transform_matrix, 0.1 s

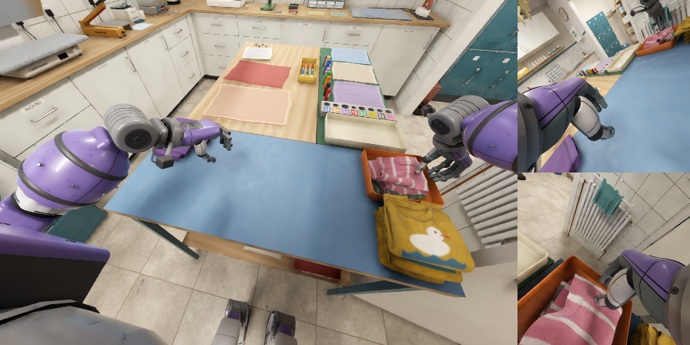R 553 -429 66, 0 7 -100, 9 -99 -7, 25, tips 15 27 124, 21 67 125, 4 66 126, -13 67 122. L 435 199 133, 21 -15 -97, -79 55 -26, 40, tips 15 -19 124, 21 -74 125, 4 -74 125, -13 -75 122. Base. Camera 122 16 500, 58 13 -80, 21 -98 0
right matrix: 0.996 0.086 -0.004 0.553 0.086 -0.994 0.072 -0.429 0.002 -0.072 -0.997 0.066; gripper: 0.025; thumb: 0.015 0.027 0.124; index: 0.021 0.067 0.125; middle: 0.004 0.066 0.126; ring: -0.013 0.067 0.122
left matrix: -0.572 -0.792 0.213 0.435 -0.820 0.552 -0.148 0.199 0.000 -0.259 -0.966 0.133; gripper: 0.040; thumb: 0.015 -0.019 0.124; index: 0.021 -0.074 0.125; middle: 0.004 -0.074 0.125; ring: -0.013 -0.075 0.122
base: 0.000 0.000 0.000

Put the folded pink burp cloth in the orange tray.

right matrix: 0.995 0.103 -0.004 0.553 0.103 -0.993 0.063 -0.434 0.003 -0.063 -0.998 0.074; gripper: 0.024; thumb: 0.015 0.027 0.125; ring: -0.012 0.067 0.122
